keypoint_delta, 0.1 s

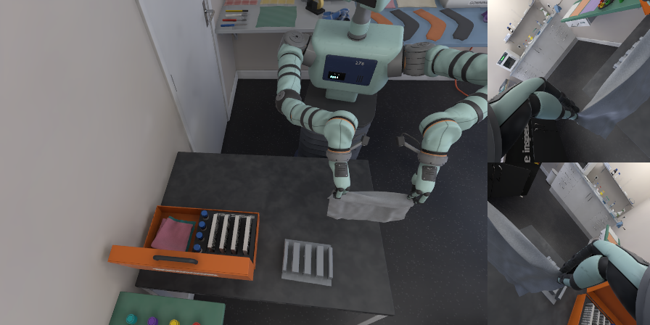R 222 743 418, 0 100 0, -5 0 -100, 0, tips 13 31 105, 18 41 105, 4 41 105. L 424 741 395, 0 100 0, 20 0 98, 0, tips 10 -36 105, 18 -40 105, 3 -44 106. Base. Camera 1010, -6 80 59, 100 8 0

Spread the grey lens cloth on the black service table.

R500500500500500500500500500t502522491i499487494m500494497 L500500500t506474489i499514494m501508496 B500500500
